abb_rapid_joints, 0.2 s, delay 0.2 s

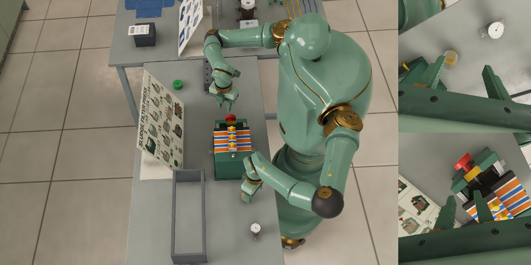R joints 77 36 -67 127 135 -137 92, 363 -131 233, -1 0 -100, -73 69 1, 32. L joints 114 57 -124 128 108 -82 40, 373 253 165, 1 1 -100, 80 60 1, 66. Torso joints 339. Base. Camera 668 910 1584, -10 -57 -81, -96 27 -7
T_ROB_R: MoveAbsJ [76.5,36.4,-67.4,127.0,135.1,-137.3,91.6], vmax, fine, tool0;
T_ROB_R: g_MoveTo 31.6;
T_ROB_L: MoveAbsJ [114.0,57.2,-124.3,128.1,108.1,-82.0,39.5], vmax, fine, tool0;
T_ROB_L: g_MoveTo 65.6;
Set_torso [339.5];
Set_base [0.0,0.0,0.0];

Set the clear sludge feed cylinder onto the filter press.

T_ROB_R: MoveAbsJ [67.3,57.4,-54.5,130.5,137.5,-138.4,49.5], vmax, fine, tool0;
T_ROB_L: MoveAbsJ [106.3,44.2,-125.2,124.3,99.1,-73.6,73.0], vmax, fine, tool0;
Set_base [0.0,0.1,0.0];
